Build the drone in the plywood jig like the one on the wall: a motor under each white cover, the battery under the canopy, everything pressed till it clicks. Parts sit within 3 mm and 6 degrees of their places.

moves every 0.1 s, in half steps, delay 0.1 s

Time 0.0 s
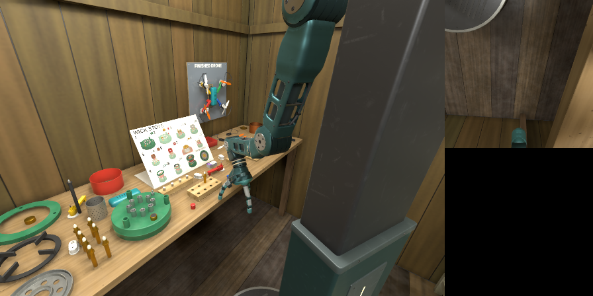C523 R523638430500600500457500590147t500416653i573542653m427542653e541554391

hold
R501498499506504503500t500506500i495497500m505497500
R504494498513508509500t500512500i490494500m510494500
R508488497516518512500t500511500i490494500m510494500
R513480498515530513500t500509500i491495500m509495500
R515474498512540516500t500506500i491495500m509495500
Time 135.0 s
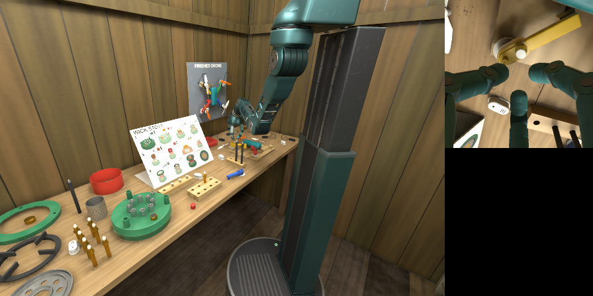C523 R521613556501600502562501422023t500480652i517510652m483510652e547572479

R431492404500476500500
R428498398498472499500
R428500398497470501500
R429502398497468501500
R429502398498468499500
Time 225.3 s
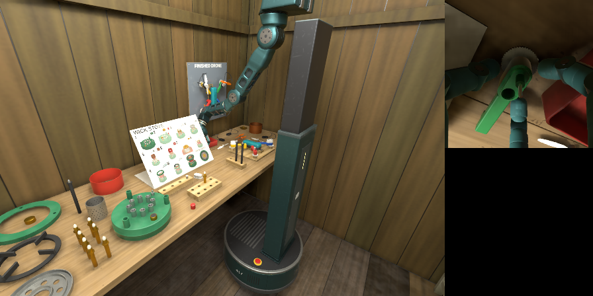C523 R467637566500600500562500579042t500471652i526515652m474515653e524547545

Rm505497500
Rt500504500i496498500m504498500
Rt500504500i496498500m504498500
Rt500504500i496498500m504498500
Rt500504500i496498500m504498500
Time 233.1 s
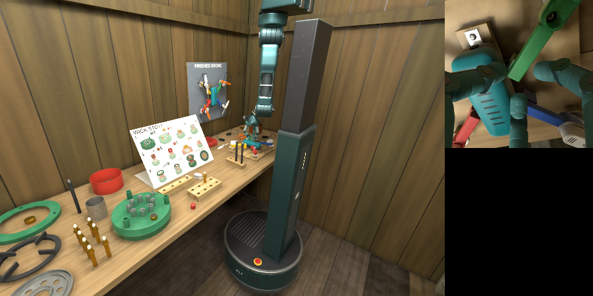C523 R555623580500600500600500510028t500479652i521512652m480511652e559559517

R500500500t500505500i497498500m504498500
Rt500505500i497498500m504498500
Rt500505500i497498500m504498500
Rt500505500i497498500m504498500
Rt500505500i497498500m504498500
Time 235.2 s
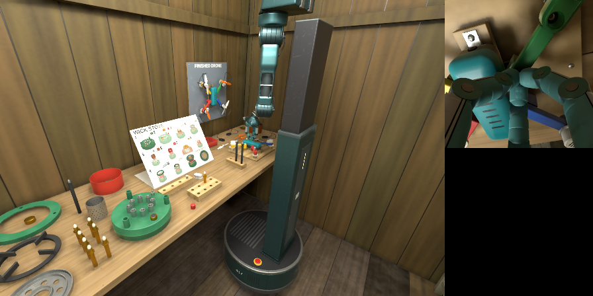C523 R556624580500600500600500510000t500493653i507504653m493504653e559559518

R499536503t500512494i488493493m514492492
Rm514492492
R499534503
hold
R501534502
R501530502t500511495i489494493
R501512502t500505496i494497495m508496495
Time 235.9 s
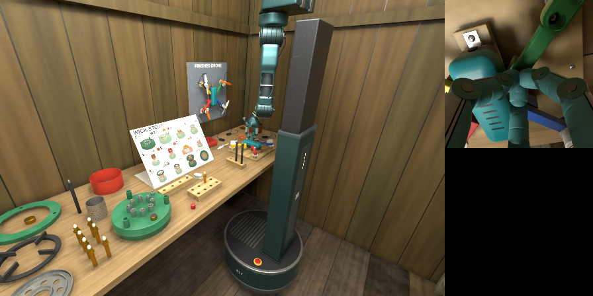C523 R555625580499600500600501510000t500494653i507504652m494504653e559559518

R499488503t500494499i504502499m497502499
R489454500500496500500t500487500i510506500m489506500
R475422498504490500500t500488500i510506501m489506500
R451410489516480502500
R430410480528470505500t500497500
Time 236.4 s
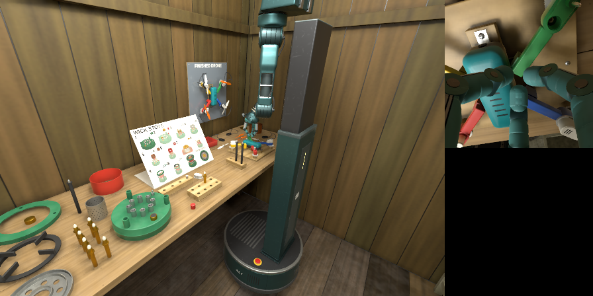C523 R552613580500600503599500515019t500482652i515509652m485509652e559559514

R413418475530462509500
R402430471526458510500
R397444464521454513500
R395456454516452511500
R393466445508450508500
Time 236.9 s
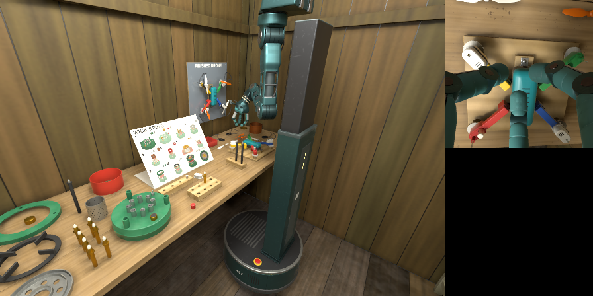C523 R526593572486596524586500551023t500480652i518510653m483510652e563558506

R392476438500450504500
R394488433496452502500
R396496428493452499500
R401500419491454495500
R406502415493456494500
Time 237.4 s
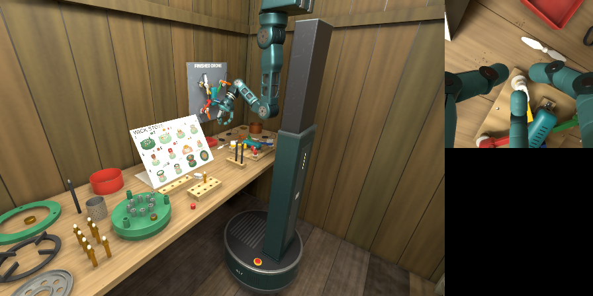C523 R497589554477596515555501583023t500480652i518510653m483510652e561559517

R411504408495458493500
R415508402494460492500
R423514399494462485500
R430520395494462481500
R436526390495464478500
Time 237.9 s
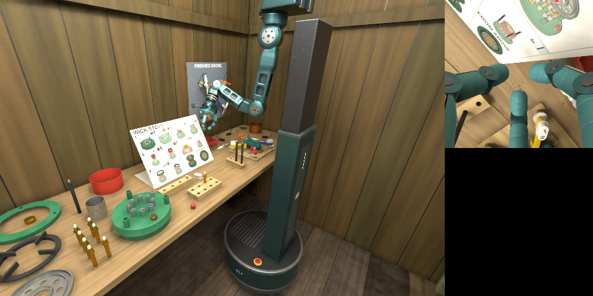C523 R475591528485599503521500598023t500480652i518510653m483510652e544558523

R444530387497466477500
R452532386499468483500
R460536384500470489500
R471544384500472496500
R479548383498472501500
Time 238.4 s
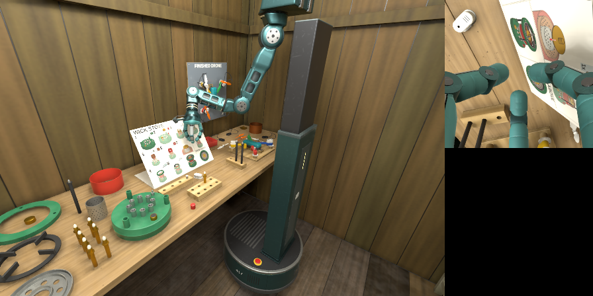C523 R462600497501600501491499600023t500480652i518510653m483510652e524552516

R486554388498474501500
R491560395498476501500
R495564410498480501500
R500564430498484501500
R502556455498490501500
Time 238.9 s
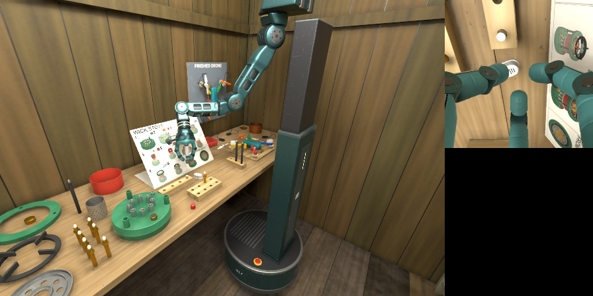C523 R459616469501600501469499595023t500480652i518510653m483510652e515545504

R502546475499494503500
R502526490
R501508497498500501500
hold
hold
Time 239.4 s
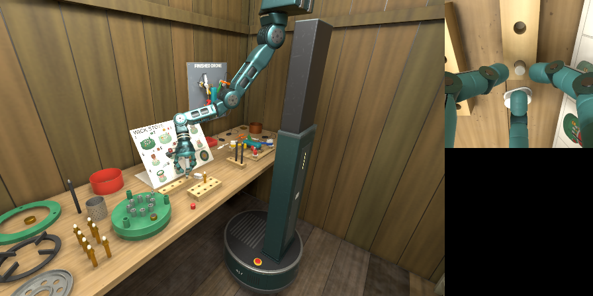C523 R460624464500600500466500594023t500480652i518510653m483510652e512543501

R499512503
R499524503
R498526501
R498524501
R501520502
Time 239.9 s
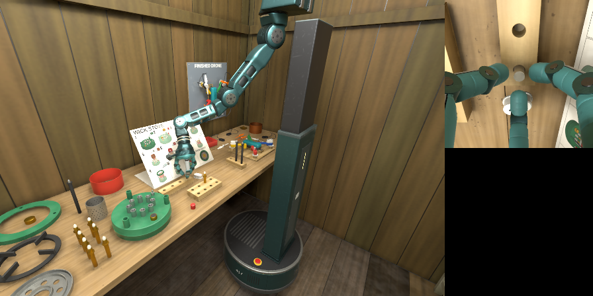C523 R460629464500600500466500594023t500480652i518510653m483510652e508540500

R501514502
hold
hold
R500500500
Rt500502500i497499500m502499500
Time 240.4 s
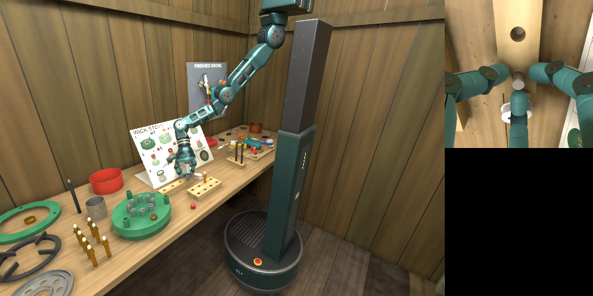C523 R460632465500600500466500594023t500480652i518510653m483510652e506538500

Rt500505500i496497500m504498500
hold
Rt500505500i495497500m504498500
Rt500505500i495497500m504498500
Rt500505500i495497500m504498500
Rt500505500i495497500m504497500
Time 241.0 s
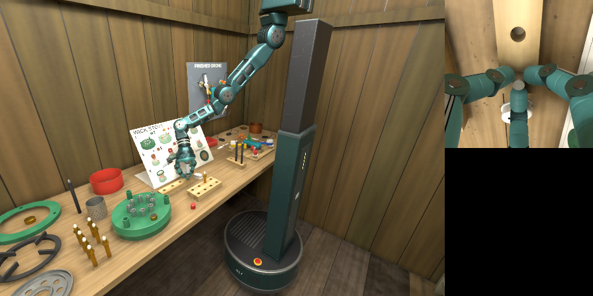C523 R460632465500600500466500594010t500487652i511507653m487507653e506538500

Rt500502499i496498498m503498498
Rt500505497i493496495m508496495
Ri492496495
hold
Ri493496496
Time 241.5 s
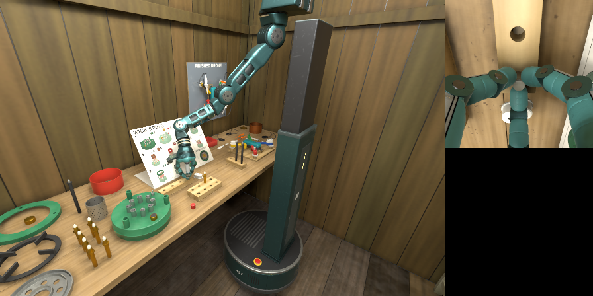C523 R460632465500600500466500594007t500488652i510506653m489507652e506538500

hold
hold
R499488498
R499472498
R500452504
R499436513500502500500
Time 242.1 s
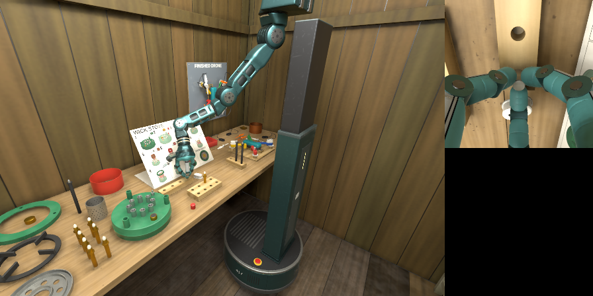C523 R460628465500600500466500594007t500488652i510506652m489507652e511542502

R496422537500510500500
R495416563500516500500
R496420585500522500500
R499428597500526500500
R505436605499528498500
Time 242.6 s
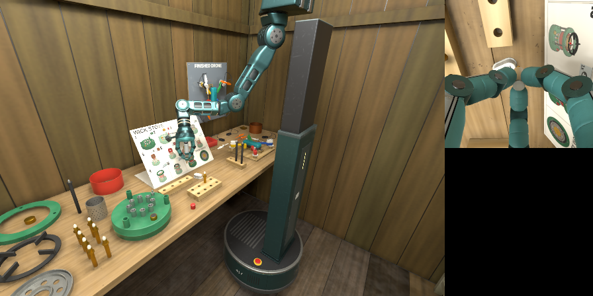C523 R459606480499600500479500598007t500488652i510506652m489507652e521550512

R508444608501530497500
R513448610502530499500
R520454611501532502500
R529458612500534509500
R538462610501534517500
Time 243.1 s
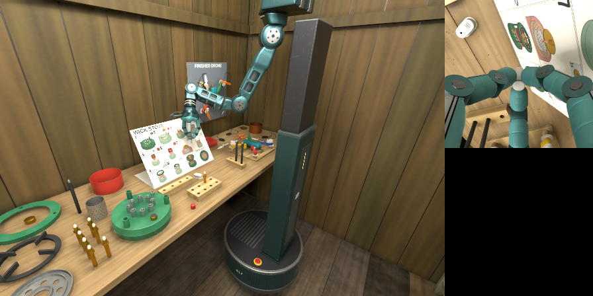C523 R462592509498600499508501600007t500488652i510506652m489507652e530554523

R544466610503536521500
R549470607502538519500
R555474605502538514500
R560478601503540512500
R565484598504542509500
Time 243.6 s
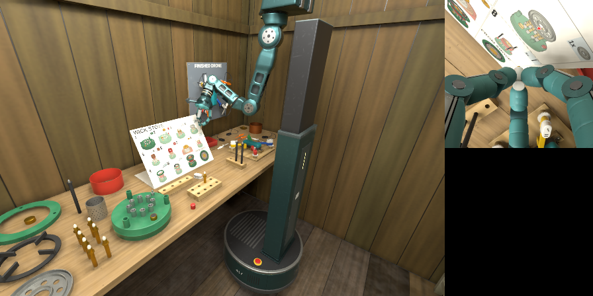C523 R476583539481598503541505591007t500488652i510506652m489507652e547558526

R569488597505542507500
R575492596503544503500
R580498592503546501500
R584502586502546499500
R586506582499548498500
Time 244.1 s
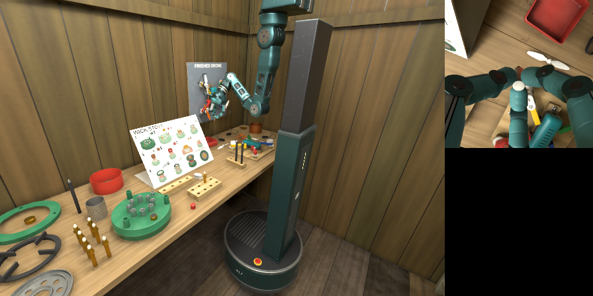C523 R496580565480597514574506567007t500488652i510506652m489507652e556559524

R591512578498548496500
R594520574496548495500
R598528568492548491500t500505497i494497497m506496497
R597536562486548489500
R597548556480546489500
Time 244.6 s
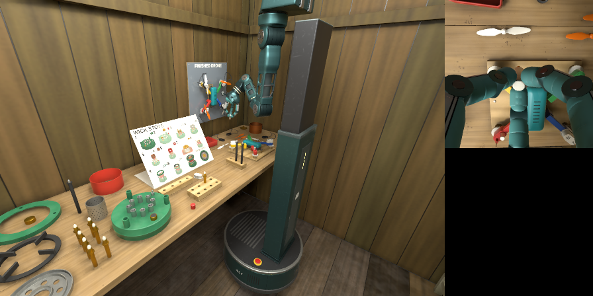C523 R522585584491599514596505528007t500488652i510506652m488507652e558559524

R596558550475544489500
R592566540481540491500
R585572530489536496500
R570574520497528497500
R551572512501520497500
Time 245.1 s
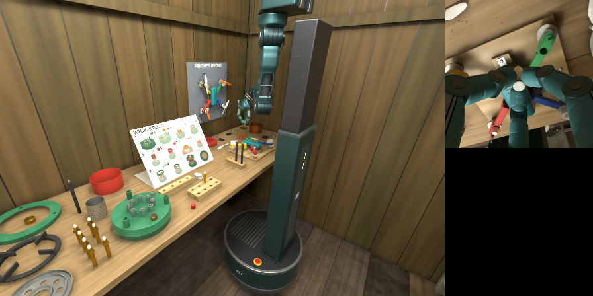C523 R547602595499600499599501490007t500488652i510506652m488507652e560559529

R531562506501514497500
R517550504
R507530501
hold
hold
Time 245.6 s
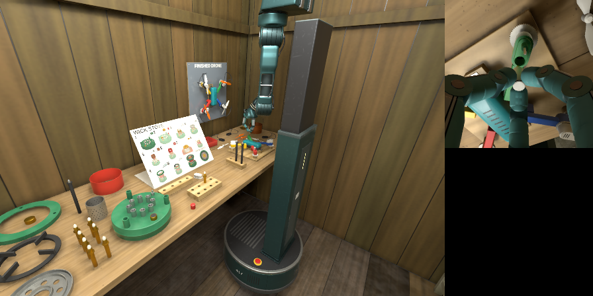C523 R553615596500600499598500482007t500488652i510506652m488507652e561559528

hold
R499510503498502495500
R498520505496502491500
R497520503
R501514502499500498500
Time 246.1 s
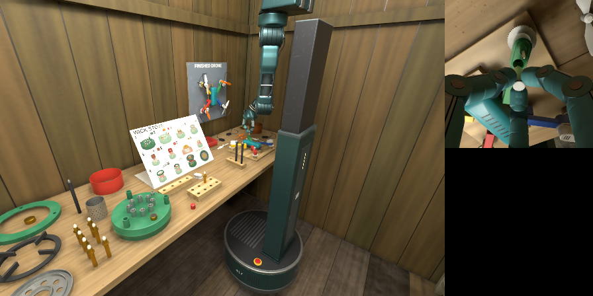C523 R553618596504600498598496481007t500488652i510506652m488507652e561559529

R500514500
R500512500
R500508500
hold
R500500500
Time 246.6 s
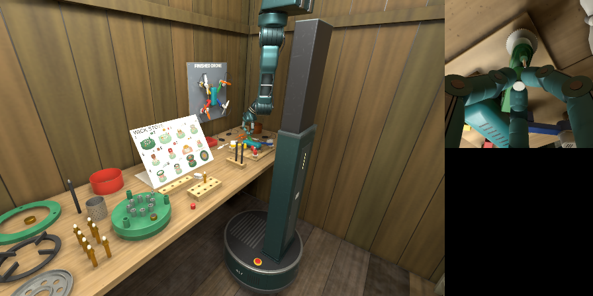C523 R553621596504600498598495481007t500488652i510506652m488507652e561559529

hold
hold
R500506500
R500514500
R500516500
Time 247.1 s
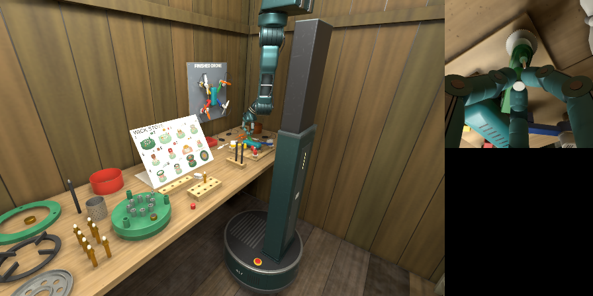C523 R553622596504600498598495481007t500488652i510506652m488507652e561559529

R500514500
R500508500
R500504500
hold
hold
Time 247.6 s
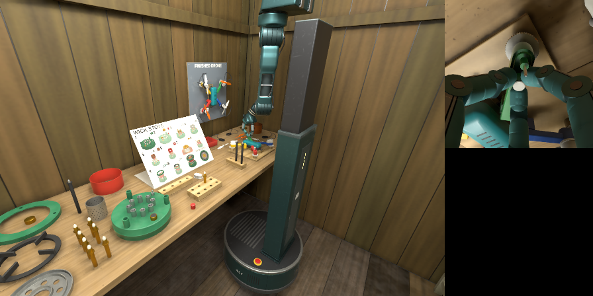C523 R553624596504600498598495481007t500488652i510506652m488507652e561559529

Rt500503498i495498497m505496497
Rt500501499i498499499m502499499
Rt500499500i501500500m499500500
Rt500499500i501501500m499501500
Rt500498500i502501500m498501500
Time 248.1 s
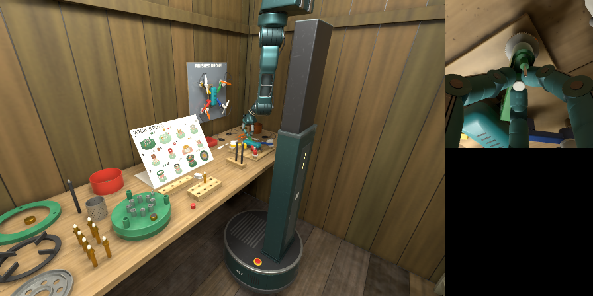C523 R553624596504600498598495481010t500487652i511506653m487507653e561559529

Rt500498500i502501500m498501500
Rt500496500i503502500m497502500
Ri504502500m498501500
hold
hold
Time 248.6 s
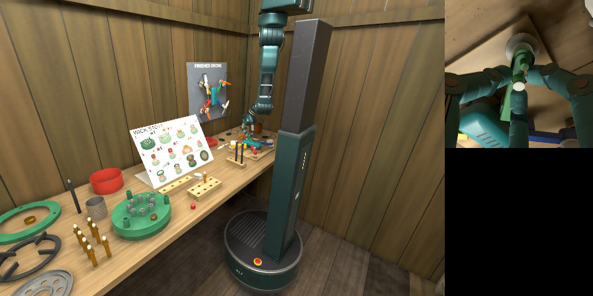C523 R553624596504600498598495481018t500483652i515508653m484509653e561559529

R500496500t500497501i503502500m498501500
R500478500t500491501i507504500m493504500
R497458499500498500500t500488500i510506500m490506500
R482440495500496500500t500491500
R465430489500492500500
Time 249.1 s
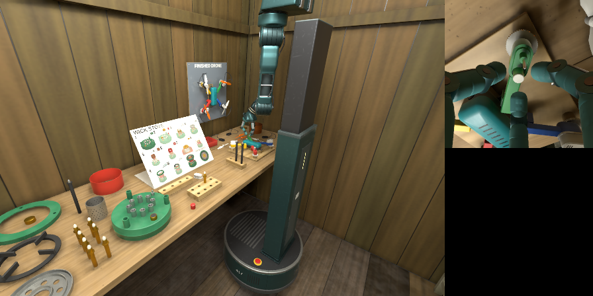C523 R553618596504600498598495482036t500473652i523513653m477513652e560559528

R442428477500484500500
R419434466498476501500
R406446454499472503500
R402456445499470503500
R400470437499468503500
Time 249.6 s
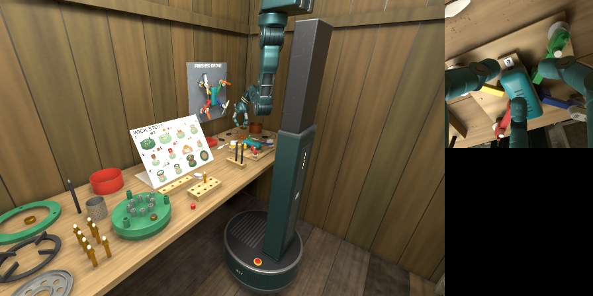C523 R533600587504600499600496502043t500470653i526515653m474515653e558559525

R403482429499466503500
R406492421499466503500
R409498418499466503500
R411500412499464503500
R416502408499464503500
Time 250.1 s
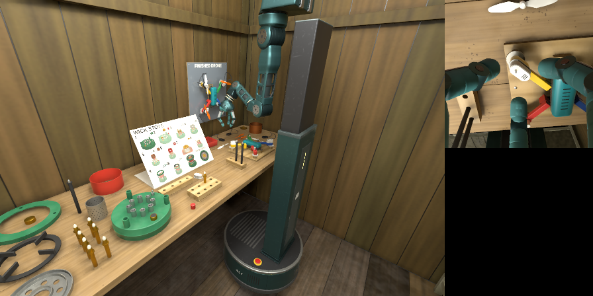C523 R507596567504600501594496533043t500470653i526515653m474515653e557559521

R421502406497466503500
R426504401497466503500
R431506397499466503500
R434510394499468503500
R440518393497470503500
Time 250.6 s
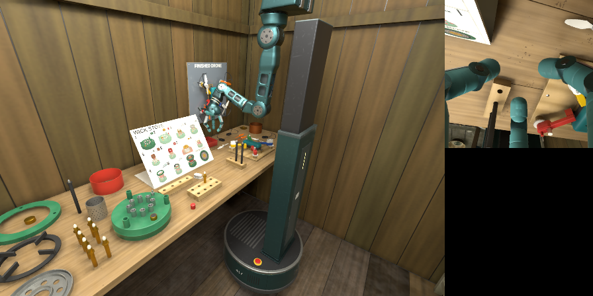C523 R487597539503600502578497562043t500470653i526515653m474515653e554559521

R447526390497470503500
R455532389497472503500
R462538388496472502500
R471544388496474502500
R476550390499476503500
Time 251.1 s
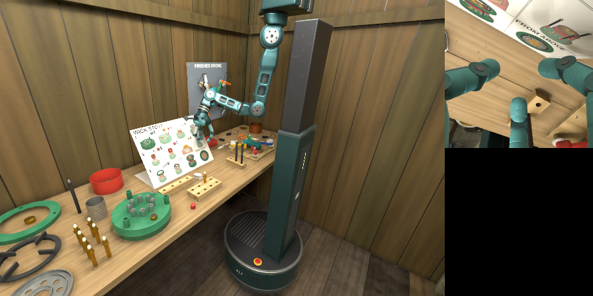C523 R474605509502600501559498581043t500470653i526515653m474515653e548559519

R485558395499476503500
R491564401496478502500
R497566418496484502500
R499564439499488503500
R500558461499492503500
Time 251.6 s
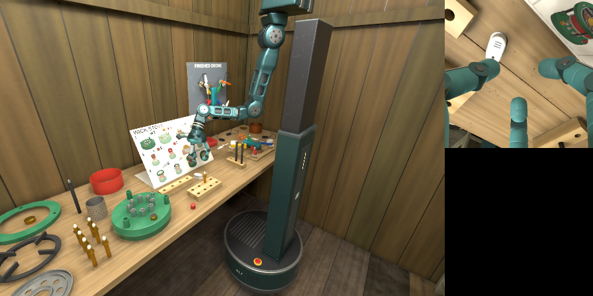C523 R471621483501600501542499591043t500470653i526515653m474515653e542558514

R501548478498496501500
R500528491
hold
hold
hold
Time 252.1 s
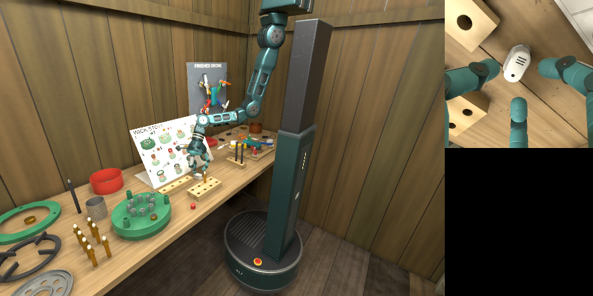C523 R472629479500600500540500592043t500470653i526515653m474515653e540557513

R502520504500492500500
R504538505498488501500
R502542504498492501500
R500536500
R500520500
